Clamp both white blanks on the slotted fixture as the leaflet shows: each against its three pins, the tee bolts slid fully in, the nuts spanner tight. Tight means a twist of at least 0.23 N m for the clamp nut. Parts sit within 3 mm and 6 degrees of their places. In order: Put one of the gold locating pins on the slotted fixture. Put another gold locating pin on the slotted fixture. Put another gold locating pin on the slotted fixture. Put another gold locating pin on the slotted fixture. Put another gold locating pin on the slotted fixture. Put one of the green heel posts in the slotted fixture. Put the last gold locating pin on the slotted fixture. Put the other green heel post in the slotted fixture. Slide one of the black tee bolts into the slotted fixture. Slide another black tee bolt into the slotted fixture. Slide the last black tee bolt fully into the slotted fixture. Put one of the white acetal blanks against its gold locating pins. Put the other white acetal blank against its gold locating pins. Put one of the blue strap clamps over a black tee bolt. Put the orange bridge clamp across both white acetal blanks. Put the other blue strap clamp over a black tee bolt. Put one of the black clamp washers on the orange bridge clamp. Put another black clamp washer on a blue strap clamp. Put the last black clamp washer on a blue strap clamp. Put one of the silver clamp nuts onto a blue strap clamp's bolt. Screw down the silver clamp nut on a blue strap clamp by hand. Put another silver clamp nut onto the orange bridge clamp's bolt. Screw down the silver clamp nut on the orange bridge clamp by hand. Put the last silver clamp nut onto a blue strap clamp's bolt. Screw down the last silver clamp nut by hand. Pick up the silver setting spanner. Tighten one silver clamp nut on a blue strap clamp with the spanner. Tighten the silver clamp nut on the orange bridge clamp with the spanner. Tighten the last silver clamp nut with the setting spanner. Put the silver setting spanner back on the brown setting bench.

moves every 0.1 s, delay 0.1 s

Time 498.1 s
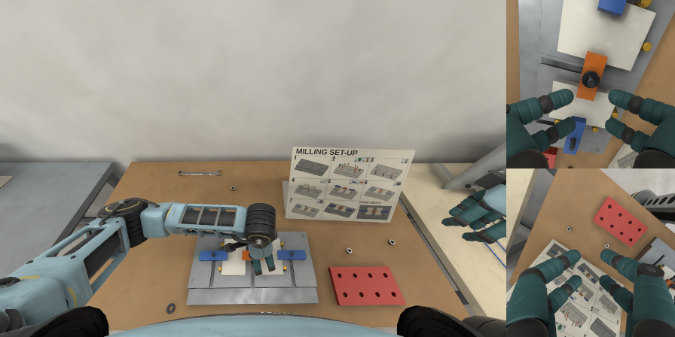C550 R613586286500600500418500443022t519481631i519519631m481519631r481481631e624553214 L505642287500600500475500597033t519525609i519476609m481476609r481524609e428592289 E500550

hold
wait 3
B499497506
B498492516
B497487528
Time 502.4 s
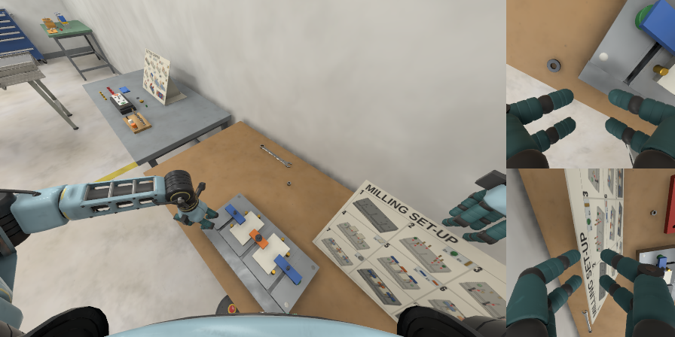C550 R613586286500600500418500443022t519481631i519519631m481519631r481481631e625553214 L451644312501600500594499465033t519525609i519476609m481476609r481524609e389566277 E500550

L450533522501572501500
L463537516501564501500
L476537509501552501500
L488530504500534500500
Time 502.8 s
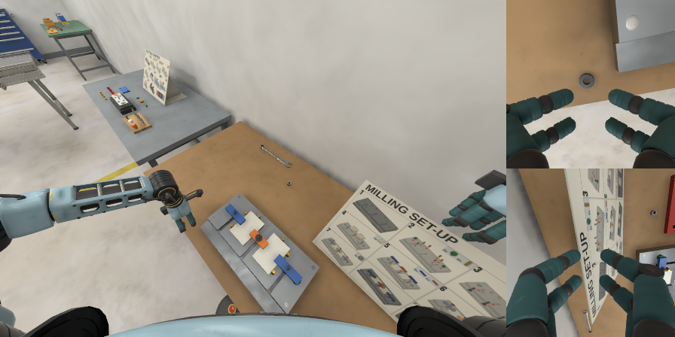C550 R613586286500600500418500443022t519481631i519519631m481519631r481481631e625553214 L437654319500600500545500411033t519525609i519476609m481476609r481524609e385564273 E500550

L495521501500519500500
L499512499
hold
L499502499501500500500
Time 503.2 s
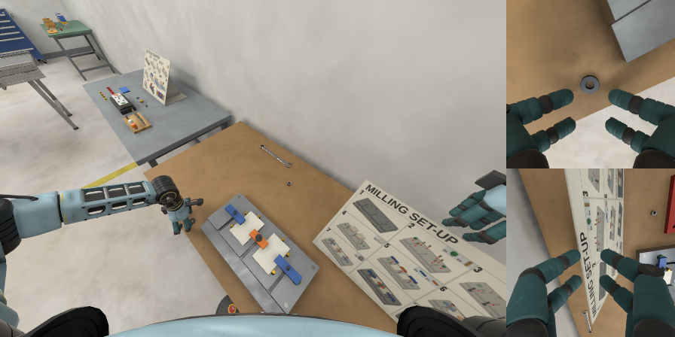C550 R613586286500600500418500443022t519481631i519519631m481519631r481481631e625553214 L435661320500600499524499403033t519525609i519476609m481476609r481524609e387567274 E500550

hold
hold
hold
L498507499
L497514499
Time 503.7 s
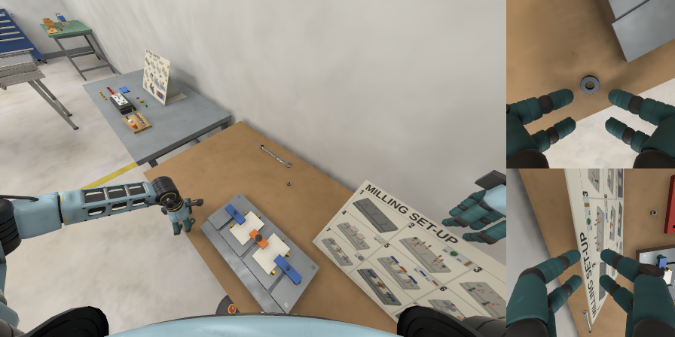C550 R613586286500600500418500443022t519481631i519519631m481519631r481481631e625553214 L435661320500600500524500403033t519525609i519476609m481476609r481524609e387567274 E500550

L497519499
L498519499
L499513499
L499507499
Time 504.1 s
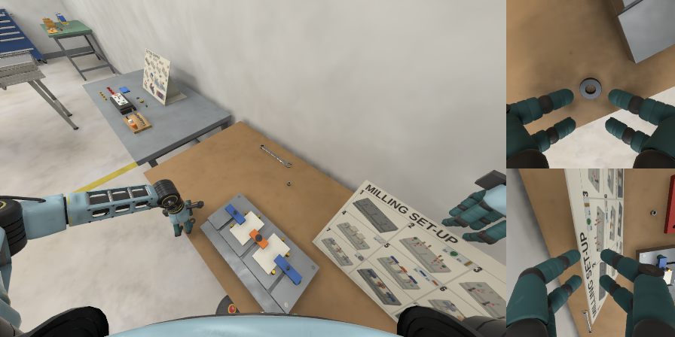C550 R613586286500600500418500443022t519481631i519519631m481519631r481481631e625553214 L434666320500600500524500403033t519525609i519476609m481476609r481524609e388569275 E500550

hold
hold
hold
Lt500495500i500505500m500505500r500495500
hold
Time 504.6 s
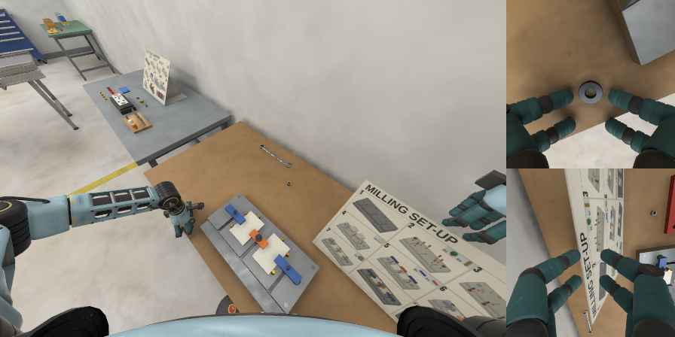C550 R613586286500600500418500443022t519481631i519519631m481519631r481481631e625553214 L434668320500600500524500403033t519525609i519476609m481476609r481524609e388570275 E500550

Lt500495500i500505500m500505500r500495500
Lt500495500i500505500m500505500r500495500
Lt500495500i500505500m500505500r500495500
Lt500495500i500505500m500505500r500495500
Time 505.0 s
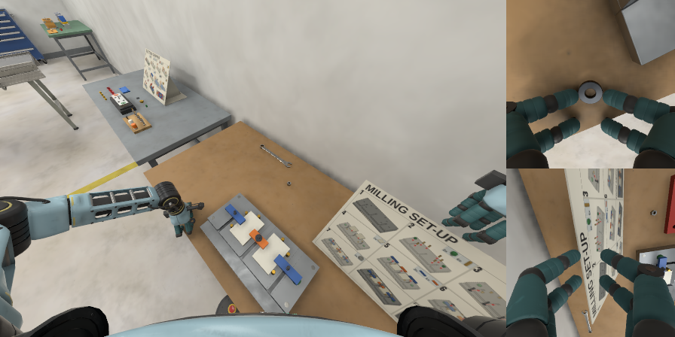C550 R613586286500600500418500443022t519481631i519519631m481519631r481481631e625553214 L434668320500600500524500403021t519519609i519481609m481481609r481519609e388570275 E500550

Lt500501500i500499500m500505500r500495500
Li500499500m500505500r500495500
Lm500505500r500495500
Lm500505500r500495500
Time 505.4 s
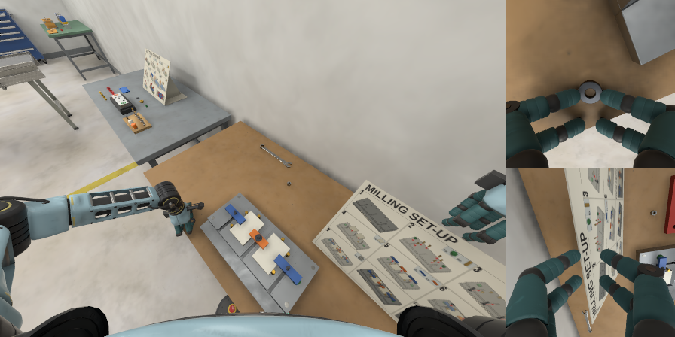C550 R613586286500600500418500443022t519481631i519519631m481519631r481481631e625553214 L434668320500600500524500403019t519517609i519482609m481487609r481513609e388570275 E500550

Lm500505500r500495500
Lm500505500r500495500
Lm500503500r500497500
Lt500498499i500503498m500501498r500499498
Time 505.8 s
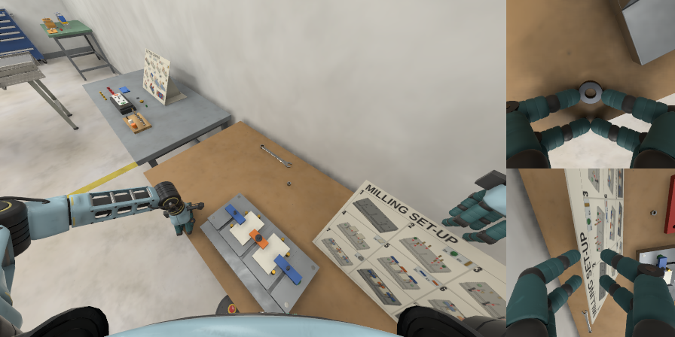C550 R613586286500600500418500443022t519481631i519519631m481519631r481481631e625553214 L434668320500600500524500403020t519518609i519482609m481493609r481507609e388570275 E500550

Lt500497498i500505497m500502497r500498497
hold
L500499499i500504499m500503498r500497498
L500498499t500498500i500502500
Li500502500
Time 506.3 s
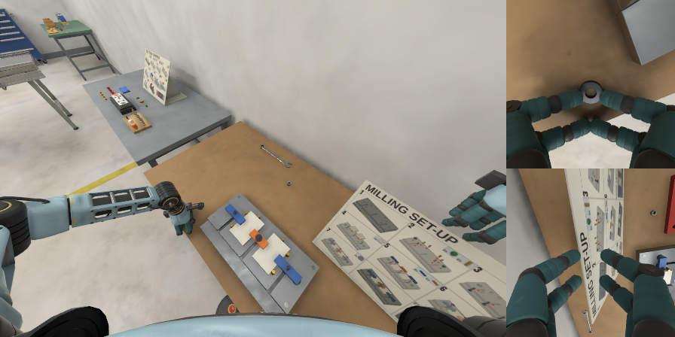C550 R613586286500600500418500443022t519481631i519519631m481519631r481481631e625553214 L434668320500600500524500403014t519516607i519485607m481494608r481506608e388570275 E500550

L499497499t500498500i500503499m500503498r500497498
L499496499t500498499i500504498m500504498r500496498
L499494499t500497498i500505497m500505497r500495497
L500491499
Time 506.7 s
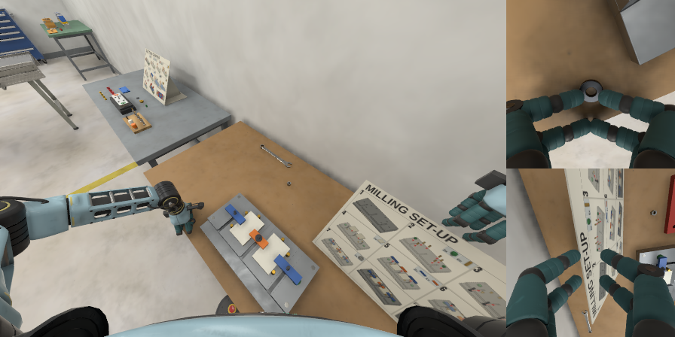C550 R613586286500600500418500443022t519481631i519519631m481519631r481481631e625553214 L434667320500600500524500403013t519515608i519486608m481494608r481506608e388569275 E500550

L501485499m500505497r500495497
L504477500
L513470500
L523466500
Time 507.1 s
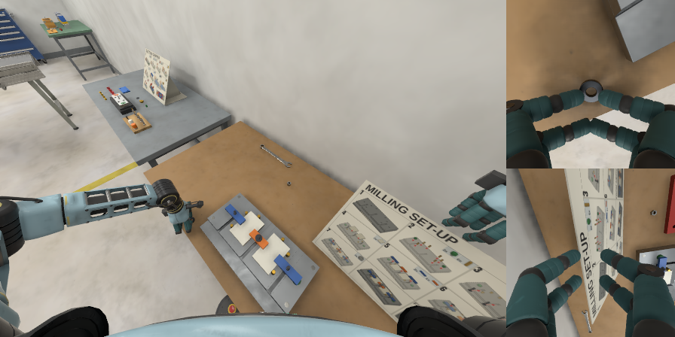C550 R613586286500600500418500443022t519481631i519519631m481519631r481481631e625553214 L434664319500600500524500403013t519515608i519486608m481494608r481506608e387568274 E500550

L532462500
L539459501
L544460501e515490522
L549465501
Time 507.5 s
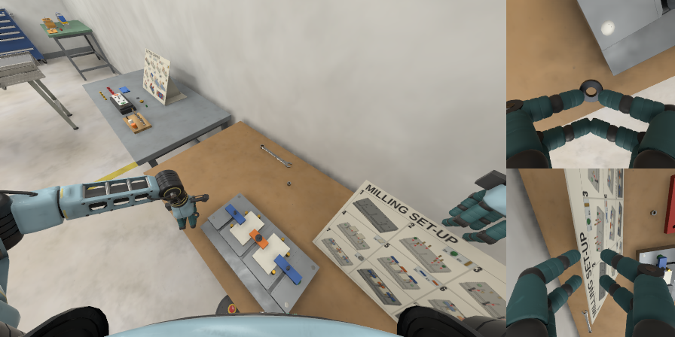C550 R613586286500600500418500443022t519481631i519519631m481519631r481481631e625553214 L443652320500600501524500403012t519515608i519486608m481494608r481506608e388565276 E500550

L554475500
L558486501
L559494500500501500500
L556497501
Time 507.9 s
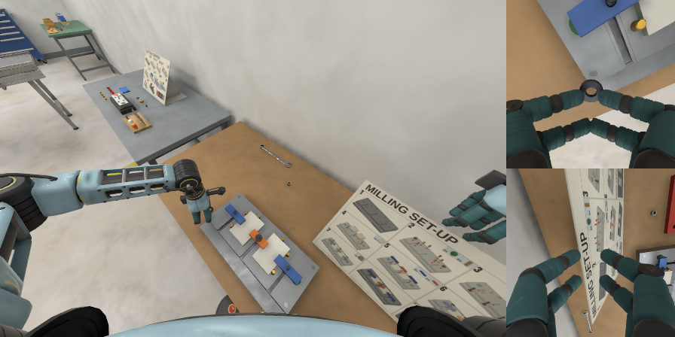C550 R613586286500600500418500443022t519481631i519519631m481519631r481481631e625553214 L459643320500600500524500403013t519515608i519486608m481494608r481506608e395564285 E500550

L550498500
L541500500
L527505499
L514510499
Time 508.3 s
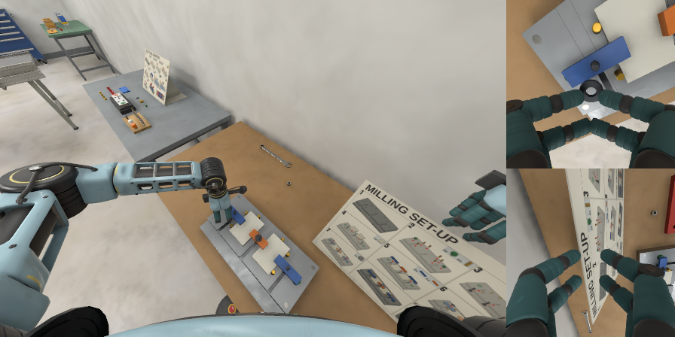C550 R613586286500600500418500443022t519481631i519519631m481519631r481481631e624553214 L475642321500600500523500403013t519515608i519486608m481494608r481506608e407566293 E500550

L505510499
hold
hold
hold
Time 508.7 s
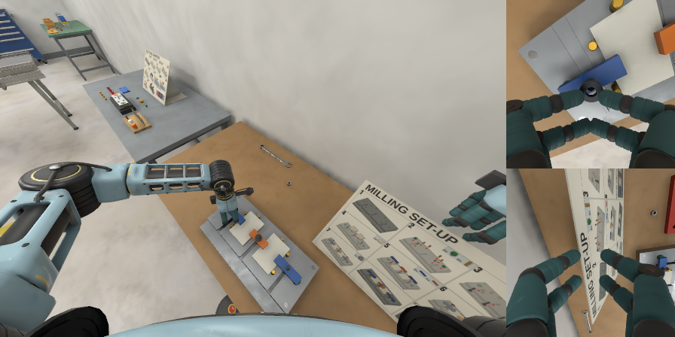C550 R612586286500600500418500443022t519481631i519519631m481519631r481481631e624553214 L479645321500600500523500403013t519515608i519486608m481494608r481506608e410568295 E500550

hold
L499501499
L498503499
L498505499
L498507499
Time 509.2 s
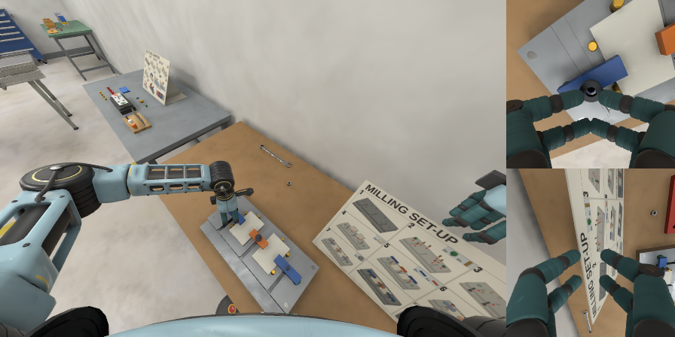C550 R613586286500600500418500443022t519481631i519519631m481519631r481481631e624553214 L479646321500600500523500403013t519515608i519486608m481494608r481506608e410568295 E500550

L499511499
L499515499
L499514499
L498510499
